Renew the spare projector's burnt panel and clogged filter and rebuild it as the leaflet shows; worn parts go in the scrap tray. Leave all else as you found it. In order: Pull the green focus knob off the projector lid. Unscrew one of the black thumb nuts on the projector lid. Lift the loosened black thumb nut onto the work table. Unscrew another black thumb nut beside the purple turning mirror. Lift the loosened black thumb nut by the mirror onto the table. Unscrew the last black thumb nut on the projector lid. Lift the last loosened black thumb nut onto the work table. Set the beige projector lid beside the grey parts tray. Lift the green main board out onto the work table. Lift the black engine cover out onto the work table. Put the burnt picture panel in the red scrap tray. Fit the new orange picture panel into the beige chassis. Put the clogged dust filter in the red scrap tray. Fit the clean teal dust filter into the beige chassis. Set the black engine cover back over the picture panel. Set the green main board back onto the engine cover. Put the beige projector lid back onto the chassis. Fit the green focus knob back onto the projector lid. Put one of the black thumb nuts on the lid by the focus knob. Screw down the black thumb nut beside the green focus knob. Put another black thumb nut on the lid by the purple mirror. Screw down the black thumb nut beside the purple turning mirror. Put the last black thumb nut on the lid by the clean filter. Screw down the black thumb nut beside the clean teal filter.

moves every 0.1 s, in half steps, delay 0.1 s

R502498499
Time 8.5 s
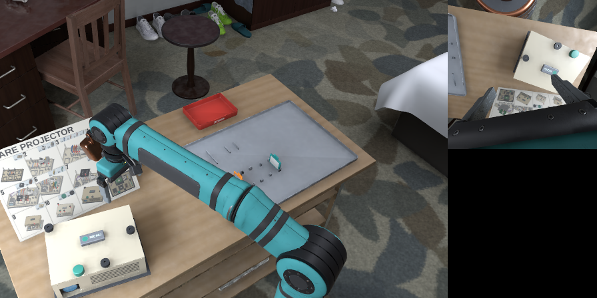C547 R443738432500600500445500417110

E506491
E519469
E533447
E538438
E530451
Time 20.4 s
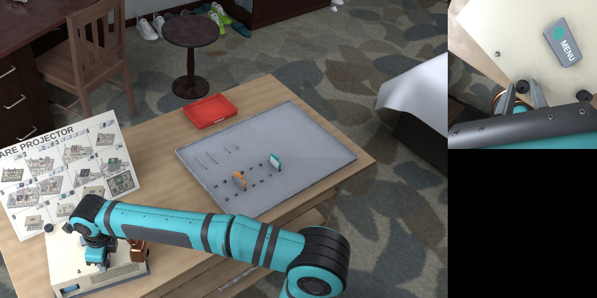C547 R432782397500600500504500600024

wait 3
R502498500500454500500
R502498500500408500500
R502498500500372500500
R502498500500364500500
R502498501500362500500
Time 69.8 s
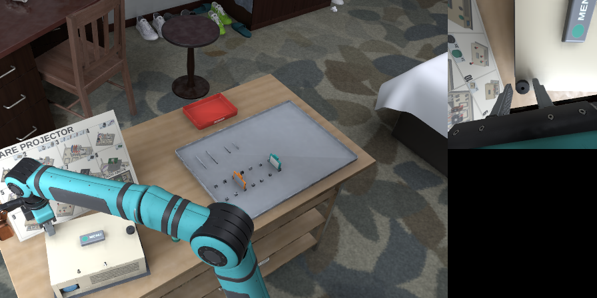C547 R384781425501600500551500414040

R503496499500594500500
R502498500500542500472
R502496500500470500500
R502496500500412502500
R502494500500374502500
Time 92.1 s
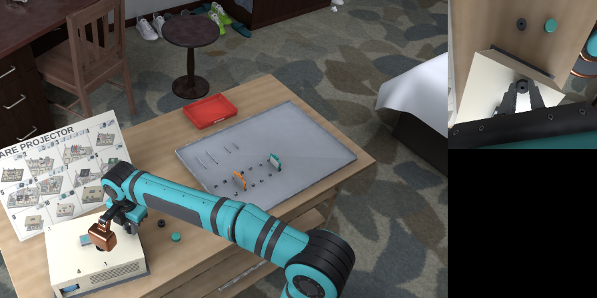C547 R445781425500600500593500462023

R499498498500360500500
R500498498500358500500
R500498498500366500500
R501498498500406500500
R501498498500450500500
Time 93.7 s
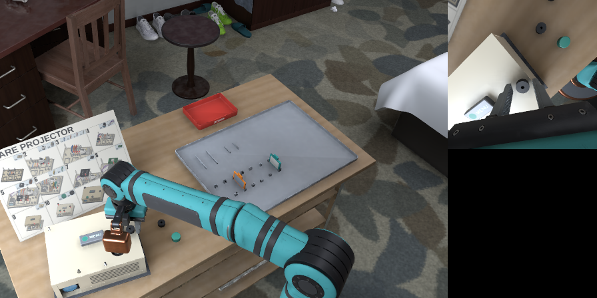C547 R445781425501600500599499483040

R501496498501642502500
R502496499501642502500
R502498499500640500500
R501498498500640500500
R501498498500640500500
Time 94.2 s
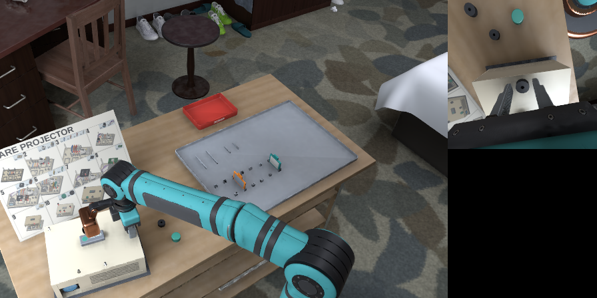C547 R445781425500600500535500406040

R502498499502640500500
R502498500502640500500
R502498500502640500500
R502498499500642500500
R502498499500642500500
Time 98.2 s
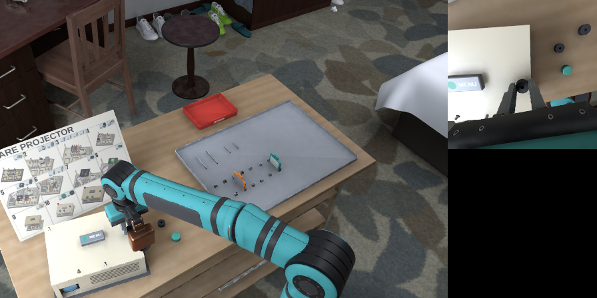C547 R445781425500600500581500559024

R501490498
hold
hold
hold
R501478499
R506458503500504500500
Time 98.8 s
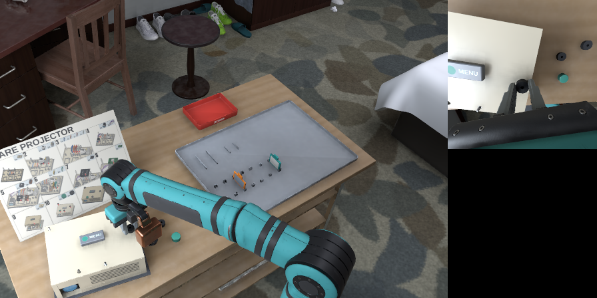C547 R445779425500600500572500569024

R527438512500524500500
R553434526500548500500
R582456541500574500500
R600486553500590500500
R611518559500600500500
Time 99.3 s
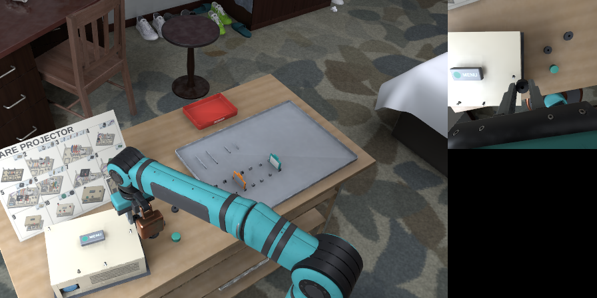C547 R452769429500600500586500551024

R614532559501602498500
R613538557500604498500
R611542557502602498500
R605554554502596500500
R596570549502586500500
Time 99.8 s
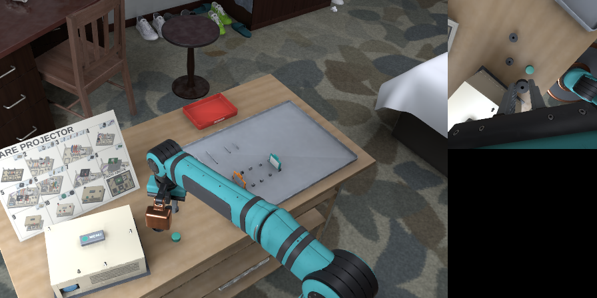C547 R475775441500600499598500479024

R574592539502566499500
R552608527501548497500
R530614513501526497500
R514606505
R504580499
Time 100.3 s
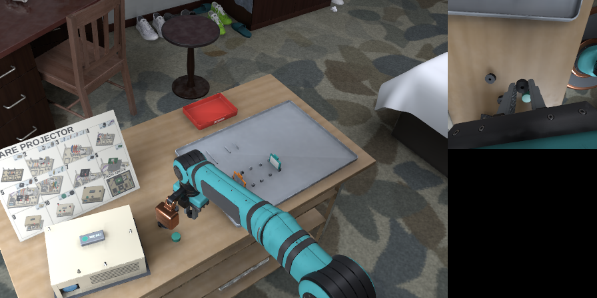C547 R490794449500600499577499437024

R502552499501500502500
R502526499
hold
hold
hold
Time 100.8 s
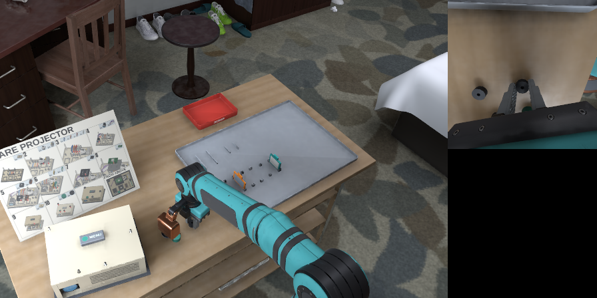C547 R491806449500600500577500436024

R502500499500500500515
hold
hold
hold
R500480497
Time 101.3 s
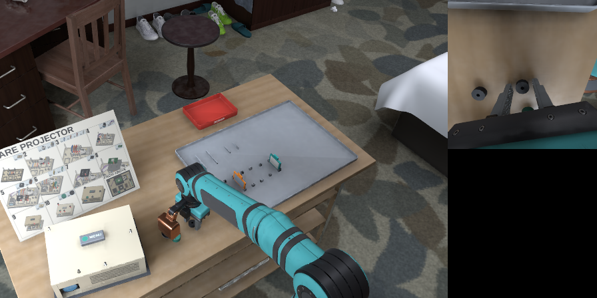C547 R491806450500600500577500436039

R500446497
R493410495500502500500
R481382490500504500500
R458382481500508500509
R430394468500514500500
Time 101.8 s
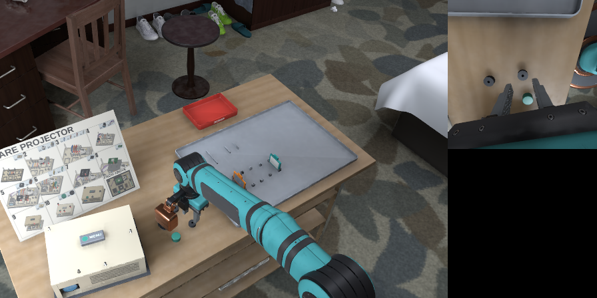C547 R489791449500600500576500435039

R404422457500518500500
R385446448500522500500
R376464442500524500500
R373474441499526501500
R372478439499526501500
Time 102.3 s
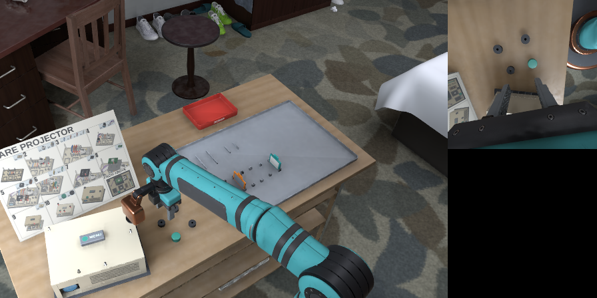C547 R467777439501600501565500424048

R371480440499526502500
R371480439499524502500
R371480440499524502500
R371482442499524502500
R370486440499526502500
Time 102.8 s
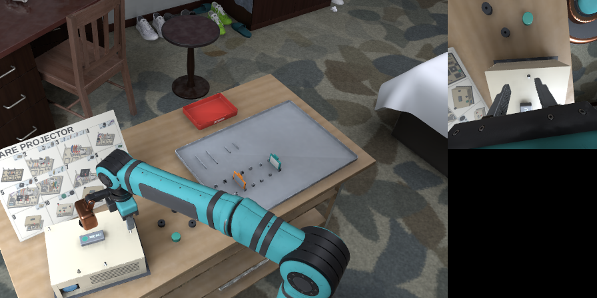C547 R440773427501600500550500414048

R382500446499524502500
R402520455499520502500
R434530467
R465522481499506502500
hold
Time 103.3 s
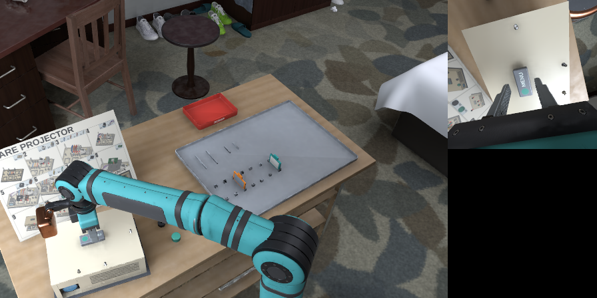C547 R419775418501600500537500407048

hold
hold
R500512500
R500524500
R502532501
R502530501
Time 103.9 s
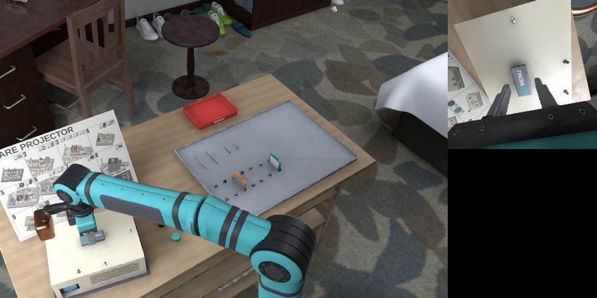C547 R418778417500600500537500407048

R503522499
hold
R503504499
hold
R502498501500500500471
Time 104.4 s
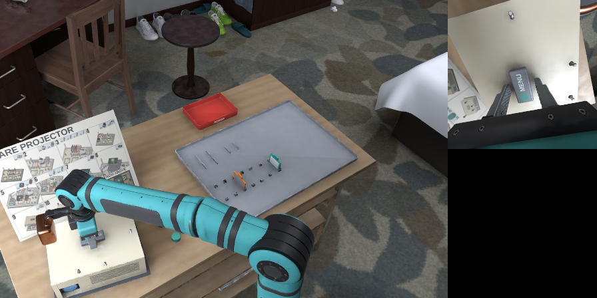C547 R418782417500600500537500407048

hold
hold
hold
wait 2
R503476499
R503450499
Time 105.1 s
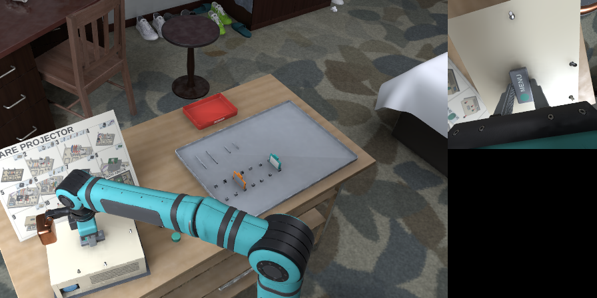C547 R418782417500600500537500407032

R503410499
R502378501
R502358501
R504354501
R513358510500504500500
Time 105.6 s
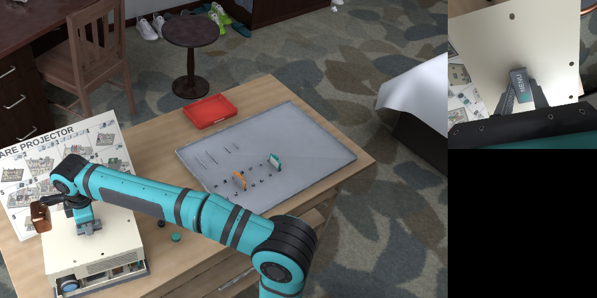C547 R418765417500600500537500407032

R532368523500506500500
R560396545500512500500
R587430565502518501500
R603468580502522501500
R611492585500524500500
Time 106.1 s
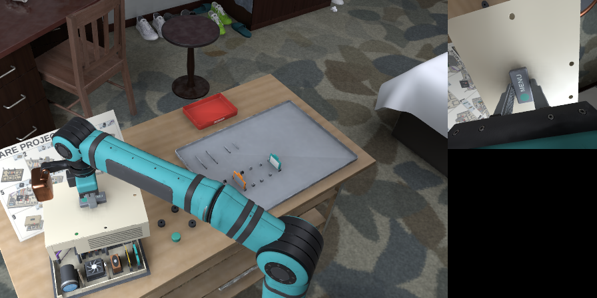C547 R426740423500600500531500405032

R612508587500524500500
R614514587500524498500
R614514588502524498500
R614514587502524498500
R613514587502524500500
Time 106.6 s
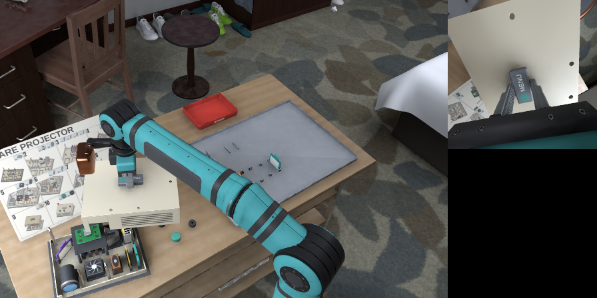C547 R449741442500600499514499401032

R614514586500524500500
R614516586500524498500
R615516588500524498500
R614516588502524498500
R613514588502524498500
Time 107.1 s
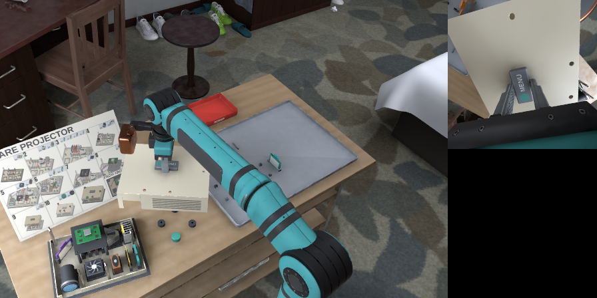C547 R473745460500600499496499400032

R613514586502524498500
R614514586502524498500
R613514587500524500500
R613514587500524500500
R613516588500524500500
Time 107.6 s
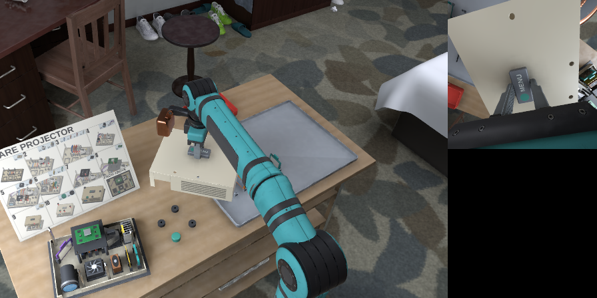C547 R496748479500600500479500402032

R615516586501524498500
R615516585501524498500
R613516587501524497500
R613514586501524497500
R614514587501524497500
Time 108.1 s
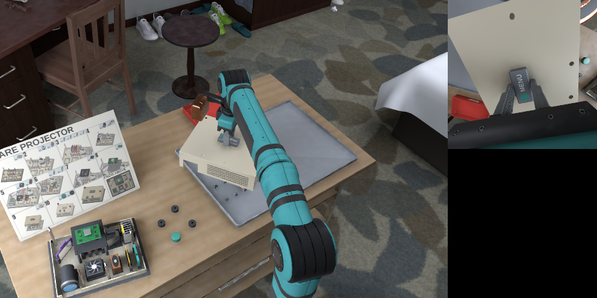C547 R520752498499600500462499408032

R613514585502524499500
R613514587502524499500
R613516586500524500500
R614516586499524498500
R614516586499524498500
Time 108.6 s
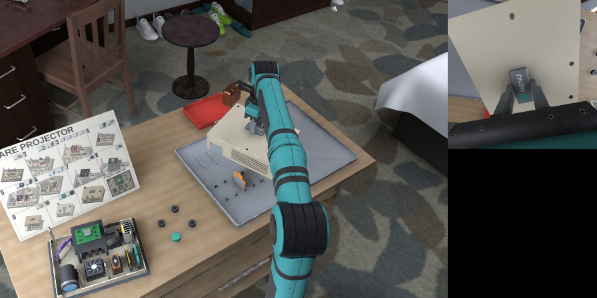C547 R544755516499600500446500416032

R613514585502524499500
R612514586502524499500
R613514586502524499500
R613516587502524499500
R613518586501524499500
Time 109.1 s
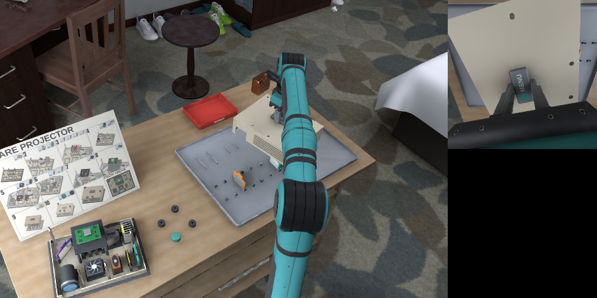C547 R567759535500600500432499427032

R610524585501522499500
R606536582501522499500
R591564569500518500500
R571592553500516500500
R544610531
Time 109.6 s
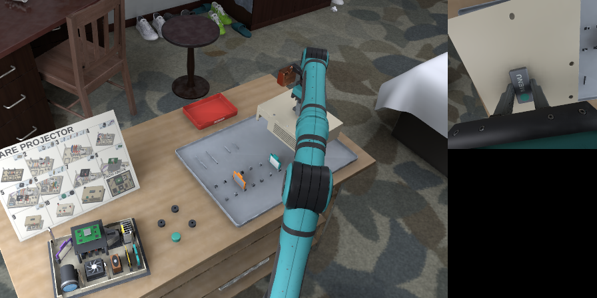C547 R590766553500600500421500439032

R522612514
R508588503
R501560498
R500528497
hold
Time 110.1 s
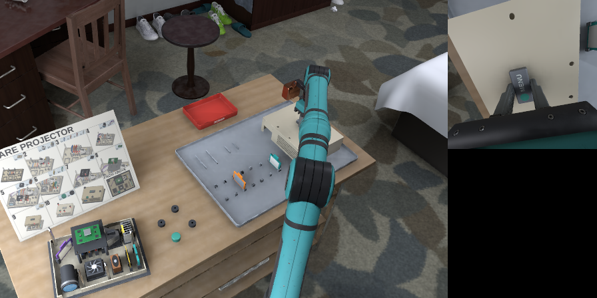C547 R596787557500600500418500442032

hold
hold
R501494498
hold
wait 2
R500498497500500500517
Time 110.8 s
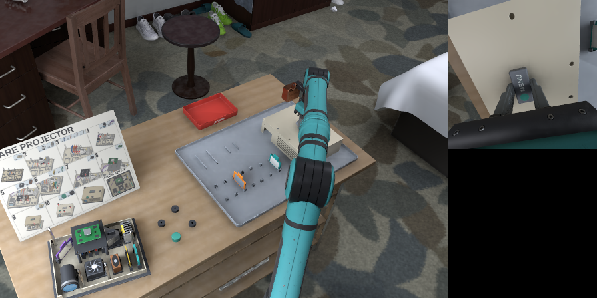C547 R596788557500600500418500442032

hold
hold
hold
R500496497
R500472497
R498438496
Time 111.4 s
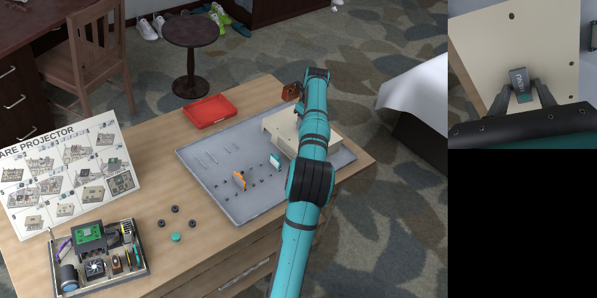C547 R596788557500600500418500442049

R477412481
R450406460500502500481
R419428438500504500500
R399454424
R387480417500504500500
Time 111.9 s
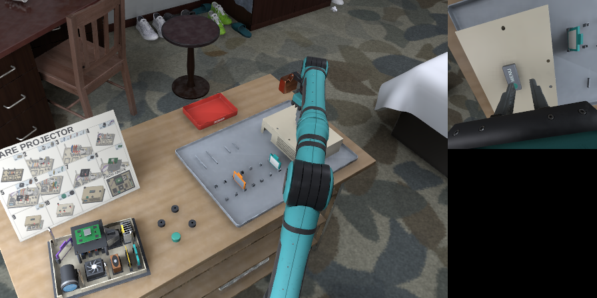C547 R589773552500600500418500443030

R383492413500504500500
R382498413500506500500
R381498411
R383498412501504503500
R383498413501504503500
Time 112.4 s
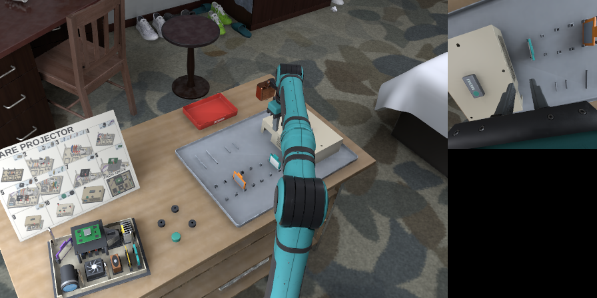C547 R564771535501600500416501446030

R383500411
R383500412500504500500
R382500413500504500500
R382498413500506500500
R382500412499506502500
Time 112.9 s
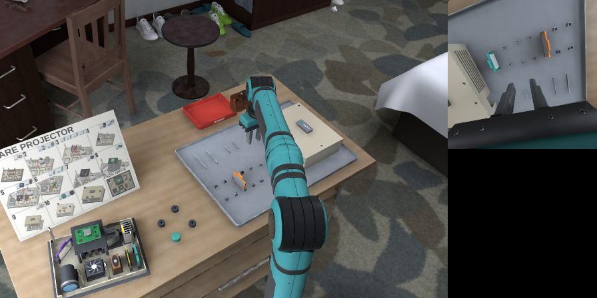C547 R539772516501600500414501448030

R383500412
R383498411499504502500
R382500412499504502500
R382498412499504502500
R383500414499504502500
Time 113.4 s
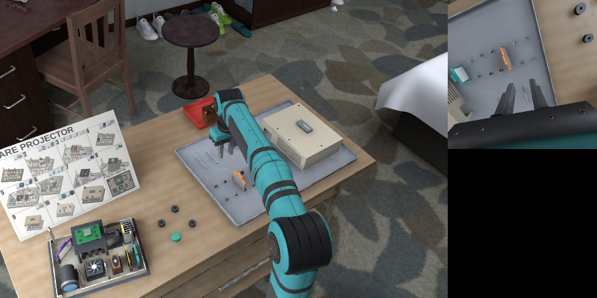C547 R514772498501600500413501451030

R383498413501504503500
R381500413501506503500
R382500412
R381500413499504502500
R383500413499504502500
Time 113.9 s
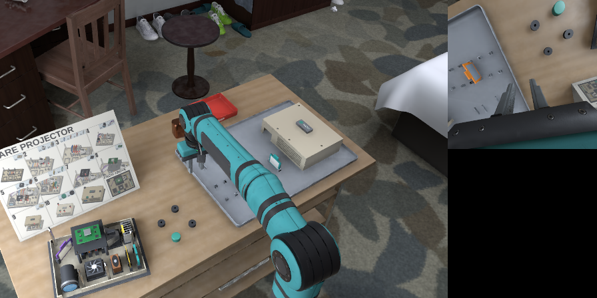C547 R489773480501600501411501454030

R382498413499506502500
R380500413
R379500414499504502500
R380500413499504502500
R381500415499504502500
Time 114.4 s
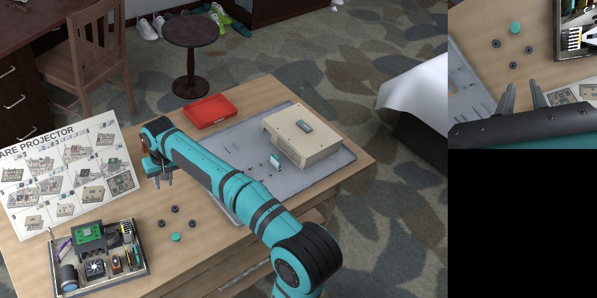C547 R464773462501600501410501457030

R381498414499504502500
R382500413497504501500
R381500413497506501500
R381500414
R381502413499506502500
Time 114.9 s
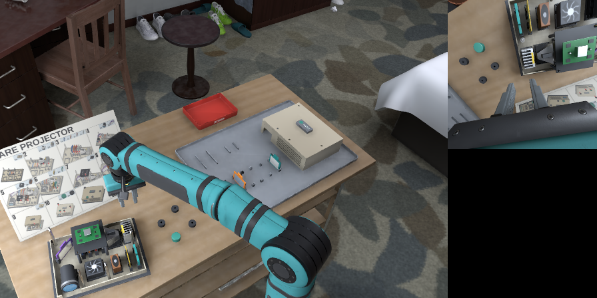C547 R439774444501600500408501460030

R382508415
R395522424499504502500
R416538440
R447538461
R473524481
